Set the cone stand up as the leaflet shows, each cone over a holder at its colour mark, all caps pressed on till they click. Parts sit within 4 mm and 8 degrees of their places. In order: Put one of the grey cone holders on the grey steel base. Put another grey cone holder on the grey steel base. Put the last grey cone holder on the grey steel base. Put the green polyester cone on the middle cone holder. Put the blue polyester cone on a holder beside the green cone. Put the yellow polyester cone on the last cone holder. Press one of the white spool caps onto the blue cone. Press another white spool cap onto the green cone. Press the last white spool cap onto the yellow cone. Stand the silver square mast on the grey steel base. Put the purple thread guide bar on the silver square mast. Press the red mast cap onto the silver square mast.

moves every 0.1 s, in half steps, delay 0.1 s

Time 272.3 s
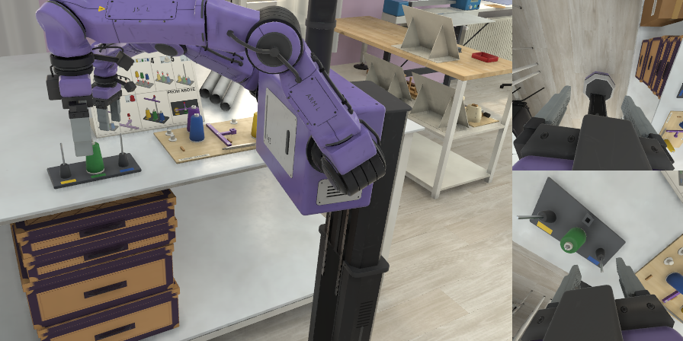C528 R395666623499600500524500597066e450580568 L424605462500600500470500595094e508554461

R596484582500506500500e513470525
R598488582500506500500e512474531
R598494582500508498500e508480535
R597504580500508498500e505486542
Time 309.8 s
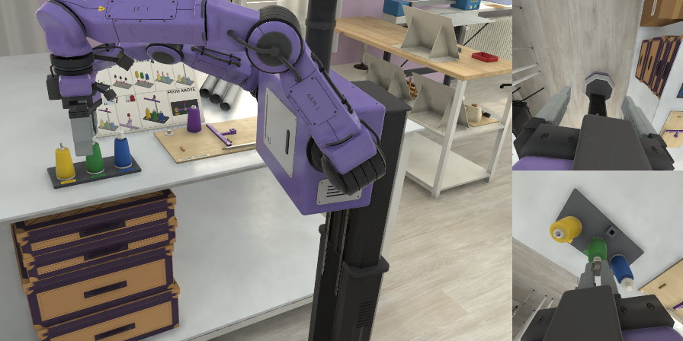C528 R380669610500600500521500598015e447585569 L424605462500600500470500595094e508554461

R498506498
R498510498
R498512498
R500512498
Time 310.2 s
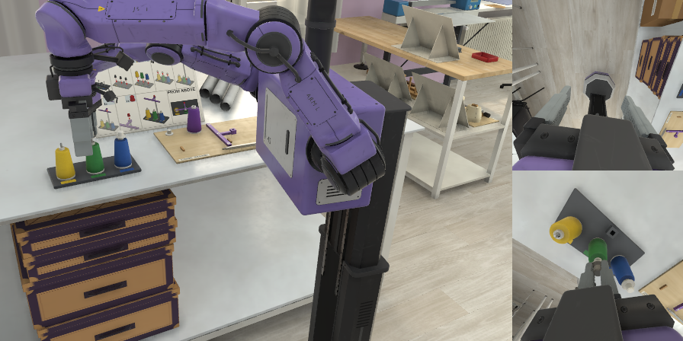C528 R380670610500600500521500598015e447586569 L424605462500600500470500595094e508554461

R500512500
R500514500
R500514500
R500514500
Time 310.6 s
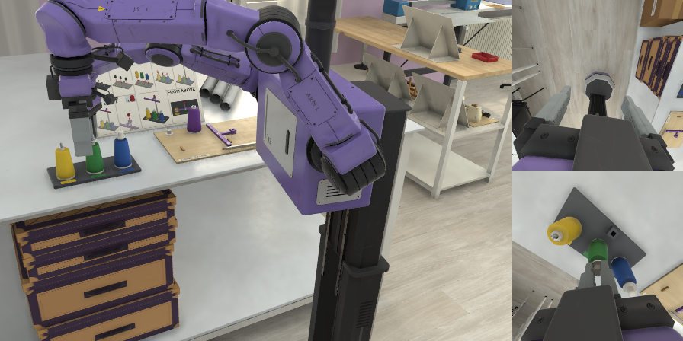C528 R380673610500600500521500598015e447587570 L424605462500600500470500595094e508554461

R500512500
R500512500
hold
hold
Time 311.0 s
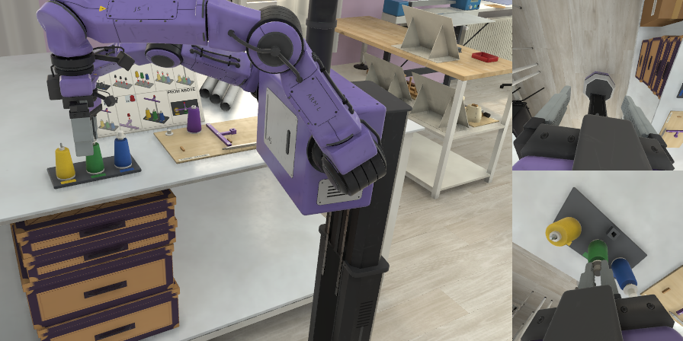C528 R380674610499600500521500598015e446588570 L424604462500600500470500595094e508554461

R500506500
R500502500
hold
hold
hold
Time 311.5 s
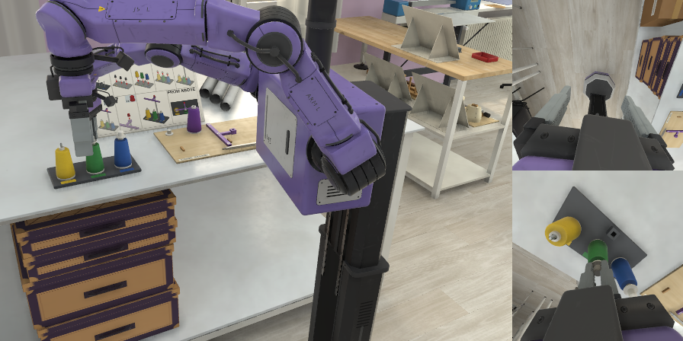C528 R380674610500600500521500598015e446588570 L424605462500600500470500595094e508554461

R500500500500500500518
hold
hold
hold
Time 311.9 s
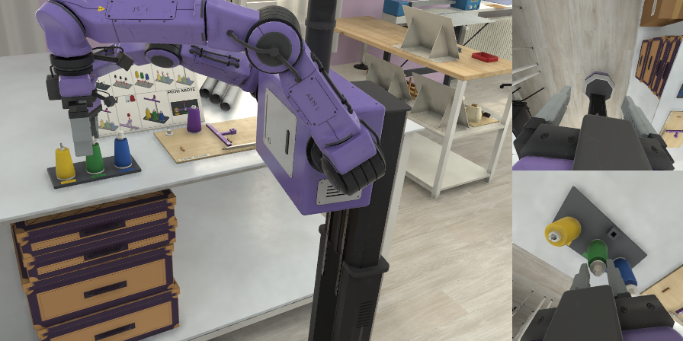C528 R380674610500600500521500598033e446588570 L424605462500600500470500595094e508554461

R502496500
R507476509
R517458524500500502500
R536464554e511470509
R555484582500500502500e508476519
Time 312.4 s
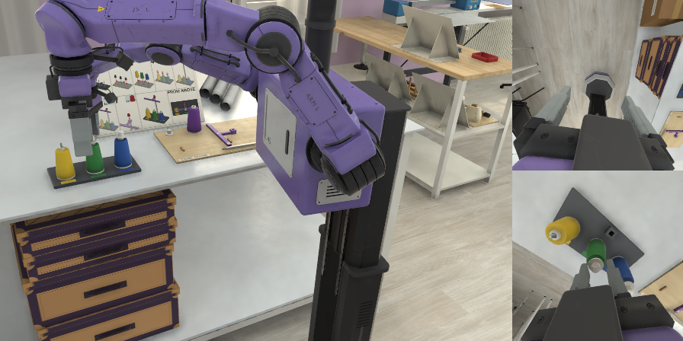C528 R381671612500600500521500598033e447585570 L424605462500600500470500595094e508554461

R568500601500500502500e504482532
R571506609500500504500e504482540
R571508609e503484546
R571506609502500504500e502488550
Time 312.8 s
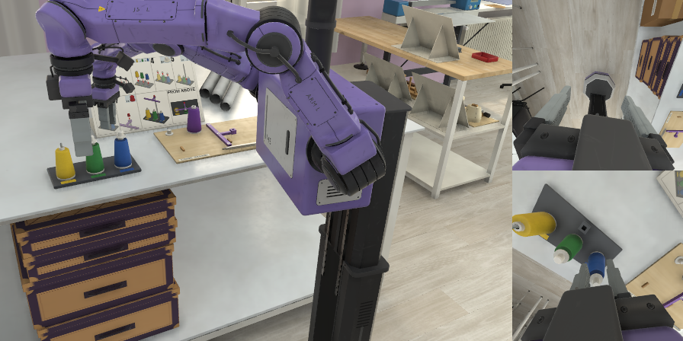C528 R391669628498600500521500598033e449581575 L424605462500600500470500595094e508554461

R572506607e502490556
R572506607502500504500e505492560
R572506607e505496566
R572508607500500504500e508500568
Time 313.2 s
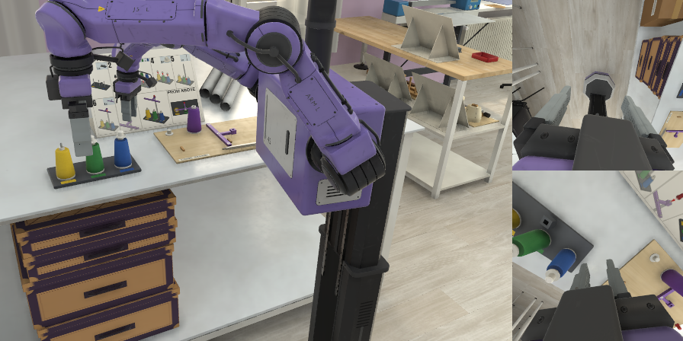C528 R404670648496600501520500598033e449579585 L424605462500600500470500595094e508554461

R570506607
R570506607502500504500
R570506605
R567506599502502504500
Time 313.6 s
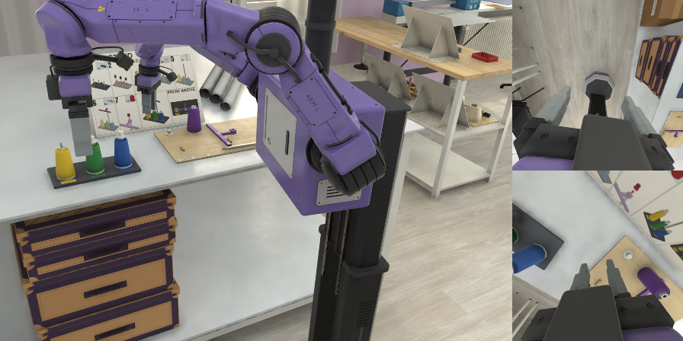C528 R417671668493600501520501598033e451579599 L424605462500600500470500595094e508555461

R555504582e515512563
R541504562e511512545
R524502534e505510524
hold
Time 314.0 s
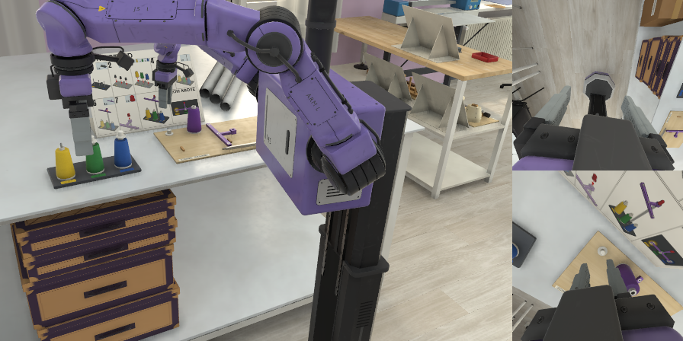C528 R427672684492600501521501598033e453581611 L424604463500600500470500595094e508554461

hold
hold
R500500500
R500506500
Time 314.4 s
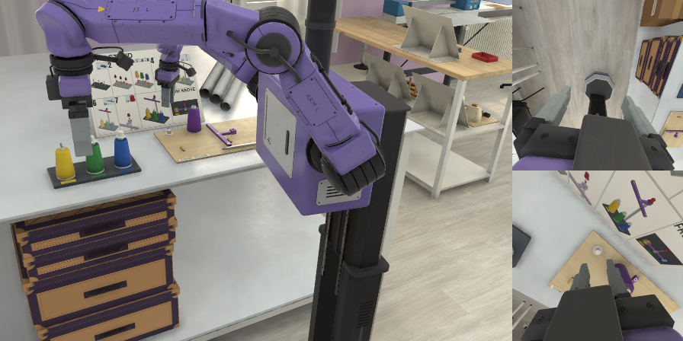C528 R428672685492600502521500598033e454581612 L424605462500600500470500595094e508555461

R500528500
R498554498500498502500
R498576498
R498588498e488546519
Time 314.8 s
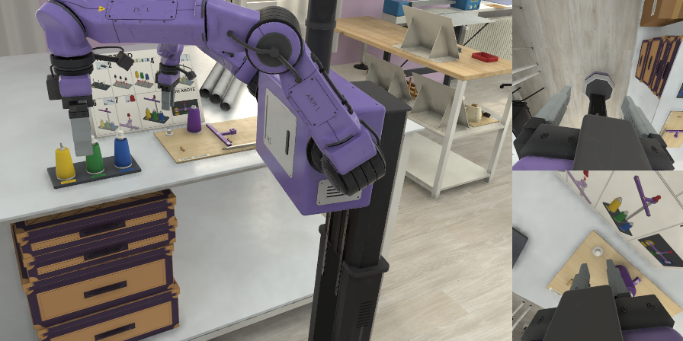C528 R428677686492600502521500598033e453583613 L424605462500600500470500595094e508555461

R500592500
R500586500
R500570500
R502552500
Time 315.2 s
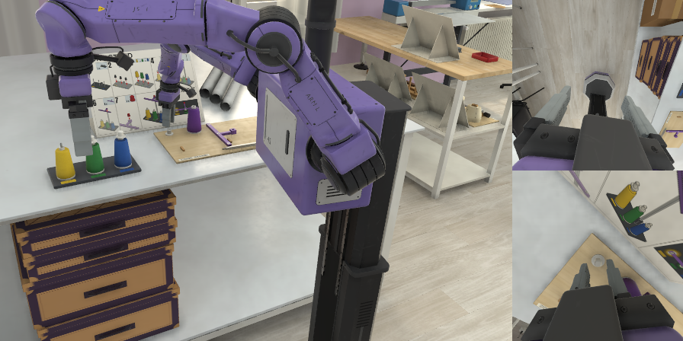C528 R428693685491600501520500598033e451592617 L424605463500600500470500595094e508554461

R502530500
hold
hold
R500498500500500500467
